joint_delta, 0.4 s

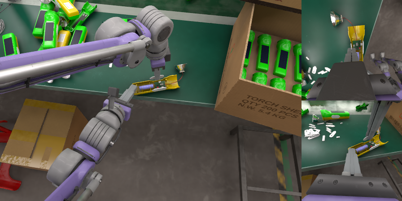R joints -49 53 137 6 25 165, 442 437 30, 50 71 -49, 82 -57 0, 0. L joints 27 42 112 6 79 -31, 531 458 48, 8 -1 -100, -6 -100 0, 1. Torso joints 277. Camera 412 106 677, 11 39 -91, 97 -23 2

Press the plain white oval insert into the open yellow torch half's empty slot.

R500502499498504501500 L499511511500500501499
